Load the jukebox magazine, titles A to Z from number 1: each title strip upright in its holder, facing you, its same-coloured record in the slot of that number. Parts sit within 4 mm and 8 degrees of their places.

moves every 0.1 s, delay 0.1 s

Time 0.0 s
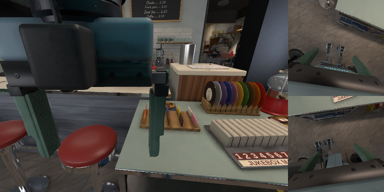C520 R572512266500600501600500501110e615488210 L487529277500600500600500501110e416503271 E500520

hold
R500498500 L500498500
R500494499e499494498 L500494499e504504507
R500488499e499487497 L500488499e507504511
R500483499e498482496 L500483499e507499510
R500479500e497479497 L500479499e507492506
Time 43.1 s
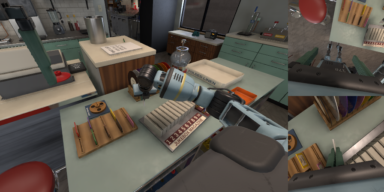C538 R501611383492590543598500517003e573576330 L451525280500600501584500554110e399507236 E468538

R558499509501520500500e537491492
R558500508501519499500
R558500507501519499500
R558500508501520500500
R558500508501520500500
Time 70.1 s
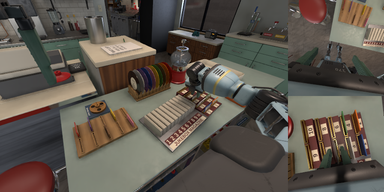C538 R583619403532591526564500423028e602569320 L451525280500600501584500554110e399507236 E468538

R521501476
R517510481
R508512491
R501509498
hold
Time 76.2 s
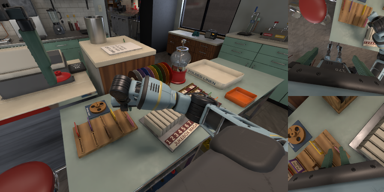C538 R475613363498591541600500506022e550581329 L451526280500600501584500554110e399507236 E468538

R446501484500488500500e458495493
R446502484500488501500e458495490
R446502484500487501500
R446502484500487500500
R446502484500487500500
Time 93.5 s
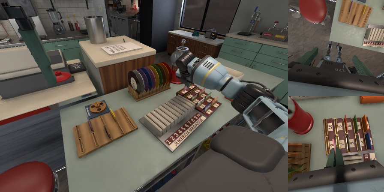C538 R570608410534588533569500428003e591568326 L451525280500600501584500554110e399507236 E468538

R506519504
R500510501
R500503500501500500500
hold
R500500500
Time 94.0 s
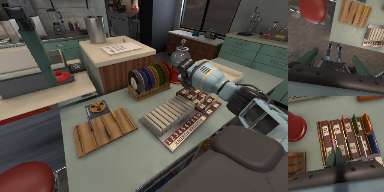C538 R575616412537587531564500423003e589571327 L451525280500600501584500554110e399507236 E468538

hold
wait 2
R500504500
R500508501
R500510501
R499508500
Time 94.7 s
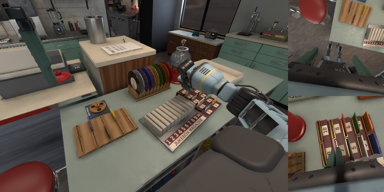C538 R575618413537587531564500423003e589572326 L451526280500600501584500554110e399507236 E468538

R498505499
R498502498
R498503499497500503500
R500504500496500505500
R501504501496500505500
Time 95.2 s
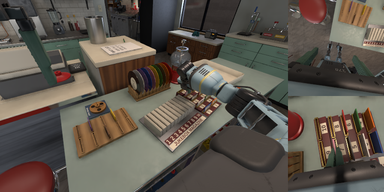C538 R574621412535589529564500423003e588573326 L451525280500600501584500554110e399507236 E468538

R501503501497500503500
R501502501
hold
hold
R501501500500500500519
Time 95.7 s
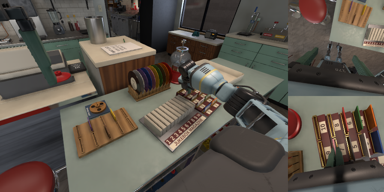C538 R575621413531591526564500423003e587572327 L451526280500600501584500554110e399507236 E468538

hold
hold
hold
R500500500
hold
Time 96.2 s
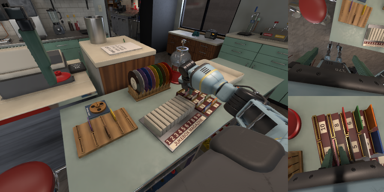C538 R575622413531591526564500423022e587572327 L451525280500600501584500554110e399507236 E468538

hold
hold
hold
hold
R500493500
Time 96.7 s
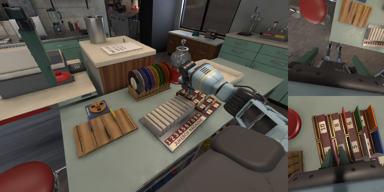C538 R575622413531591526564500423022e587573327 L451525280500600501584500554110e399507236 E468538

R499484500
R493475497500498500500
R483472493500495500500
R468481488500491500500
R456494483500488500500e500501500
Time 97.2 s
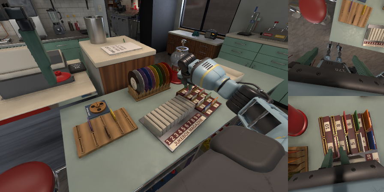C538 R569611411530591528568501427022e589570327 L451525280500600501584500554110e399507236 E468538

R450502481500486500500e497504500
R449502480500486500500e493506501
R449503480499486500500e489507503
R449503480499486500500
R449502480500486500500
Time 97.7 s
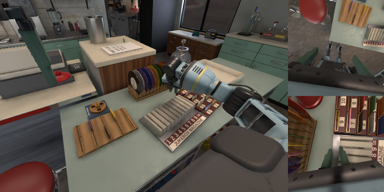C538 R543611400522591535585500447022e586572327 L451525280500600501584500554110e399507236 E468538

R449501480500486500500
R449502480500486500500
R449501480500485501500
R450502480499485501500e477503504
R450502480499486500500e474502504
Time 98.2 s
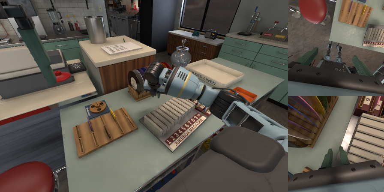C538 R515612389512591539596500471022e576576329 L451525280500600501584500554110e400507236 E468538

R449501480500486500500e471503503
R449502479500486500500e470504501
R449501479500486500500e469503501
R449502480500486500500e468503500
R449503479500486500500e467503499
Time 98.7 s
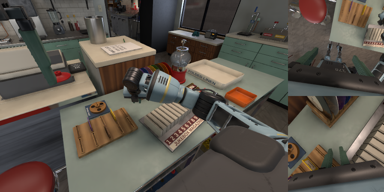C538 R487613378502591541600499498022e560578331 L451525280500600501584500554110e399507236 E468538

R449501480500486501500e466500497
R449502479500486501500e466500495
R449501479500486500500e464499494
R450502479500486500500e464498493
R449501479500485501500e464496491
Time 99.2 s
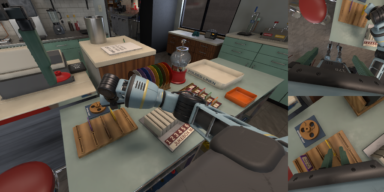C538 R459614366491591540597499524022e541578329 L451525280500600501584500554110e399507236 E468538

R449501479500485500500e463495489
R450502479500486500500e462495487
R454506480500488500500e465496485
R460508483500489501500
R475512489500492501500
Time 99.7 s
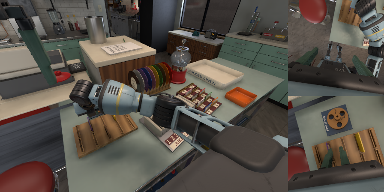C538 R433616355481591536588499548022e520576322 L451525280500600501584500554110e400507236 E468538

R488513495
R496508499500499500500
hold
hold
hold
hold
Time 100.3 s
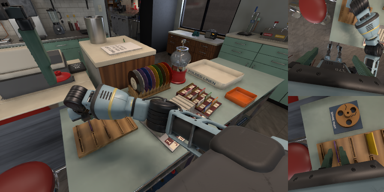C538 R428620353479591535585500552022e515576319 L451525280500600501584500554110e399507236 E468538

R501504499
R500509498
R500514498
R500517499
R500516499
R500511500
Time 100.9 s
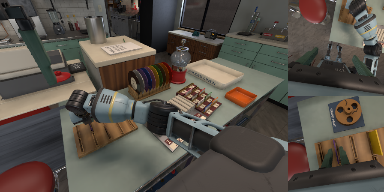C538 R428626353479591535585500552022e515579317 L451525280500600501584500554110e399507236 E468538

R500505500
R500502500
hold
R500500500500500500478
hold
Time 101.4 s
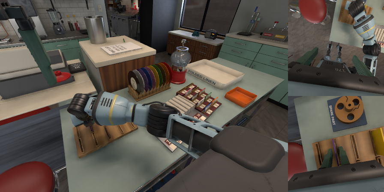C538 R428629353479591535585500552022e515580317 L451525280500600501584500554110e399507236 E468538

hold
hold
hold
hold
R500493500
R500484500
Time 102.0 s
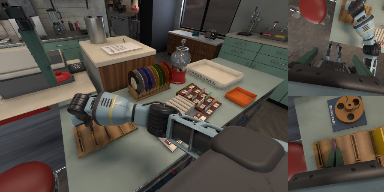C538 R428628353479591535585500552003e515580317 L451525280500600501584500554110e399507236 E468538

R502471501500501500500
R507464503500502500500
R520465509500506500500e515486515
R534474515500511500500e525491517
R543484520501514500500e532499516
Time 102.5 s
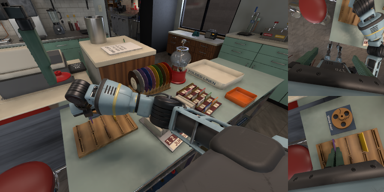C538 R434612355481591537589500546003e518575321 L451525280500600501584500554110e399507236 E468538

R548493522501515500500e535504514
R550498522501515500500e536505512
R549496522501516500500e536503510
R550496522501516500500e534501509
R551497521501516500500
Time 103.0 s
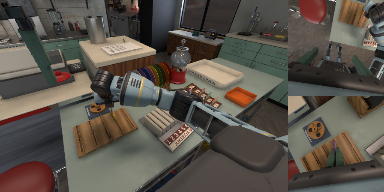C538 R460609367492590542598500520003e537576329 L451525280500600501584500554110e399507236 E468538

R550495522501515500500
R549496521500515499500
R550496521501516499500
R550496521501516500500
R550496522501516500500e530495501
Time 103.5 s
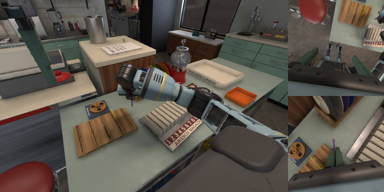C538 R487606378504589544600500490003e555576331 L451525280500600501584500554110e399507236 E468538

R550496521501516499500e529493501
R550496521501516499500e527494500
R550497521501515499500e526495498
R550495521501515499500
R550495520501516500500
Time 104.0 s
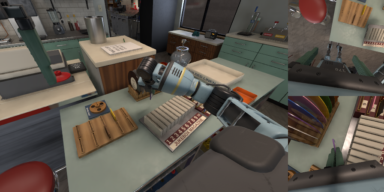C538 R515604390518589543592500462003e570574331 L451525280500600501584500554110e399507236 E468538

R551497520501516500500
R550496521501516499500
R550496521501516499500
R549496520501515499500e514491499
R546496518501514499500e512490499
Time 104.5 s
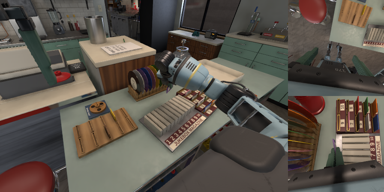C538 R542602401530588537577500436003e580571330 L451525280500600501584500554110e399507236 E468538

R540496516501513499500
R529497512501509499500
R518499507501505499500
R508498503500503500500
R502499501500501500500
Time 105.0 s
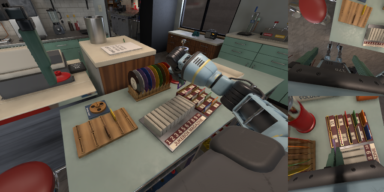C538 R558601407537587532565500424003e584568330 L451525280500600501584500554110e399507236 E468538

hold
hold
hold
B500497500
B499491500
B499484500
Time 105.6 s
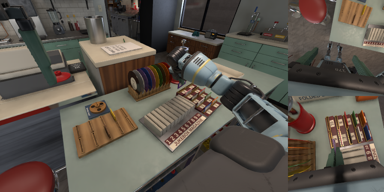C538 R559600408538587532564500423003e584568330 L451525280500600501584500554110e400507236 E468538

B499477500
B499473500
B499469500
B499467499
B499465499
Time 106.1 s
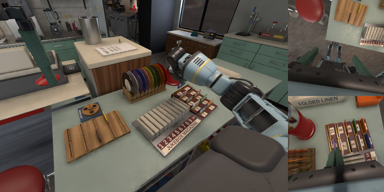C538 R559601408538587531564500423003e584568330 L451525280500600501584500554110e399507236 E468538

B499466500
B499467500
B499470500
B499474500
B499479500
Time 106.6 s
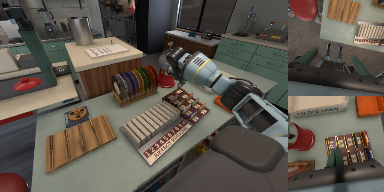C538 R558601408537587531564500423003e583567330 L451525280500600501584500554110e399507236 E468538

B499485500
B500492500
hold
hold
hold
